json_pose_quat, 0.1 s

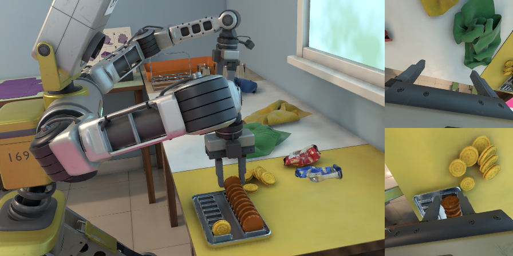R 404 -87 44, 0 -1 -100, 100 2 0, 42. L 490 309 181, -14 0 -99, 4 -100 0, 110. Base. Camera 194 -941 514, 13 93 -35, 98 -17 -7
{"right": {"position": [0.404, -0.087, 0.044], "rotation": [0.007, 0.701, 0.713, -0.004], "gripper": 0.042}, "left": {"position": [0.490, 0.309, 0.181], "rotation": [0.001, 0.997, 0.019, -0.070], "gripper": 0.110}, "base": [0.000, 0.000, 0.000]}

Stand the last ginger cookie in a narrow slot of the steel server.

{"right": {"position": [0.404, -0.087, 0.037], "gripper": 0.039}}
